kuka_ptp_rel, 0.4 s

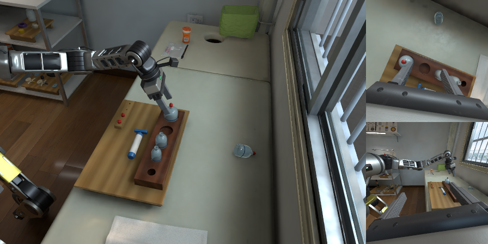R joints 42 26 -10 98 -61 87 -61, 424 -90 980, -17 98 -7, 95 18 25, 110. L joints 71 48 -40 67 -130 94 26, 597 456 874, 39 17 -90, 39 -92 0, 71. Torso joints 244. Base. Camera 937 -212 1510, -28 66 -69, 90 43 5

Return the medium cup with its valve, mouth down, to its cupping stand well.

R: PTP_REL {A1 0.03, A2 -0.03, A3 -0.03, A4 -0.14, A5 -0.01, A6 0.03, A7 -0.06}
L: PTP_REL {A1 -2.62, A2 3.14, A3 1.09, A4 5.76, A5 1.77, A6 1.28, A7 2.18}
SET_base({forward 16.2, left 0.0, turn_left 0.01})
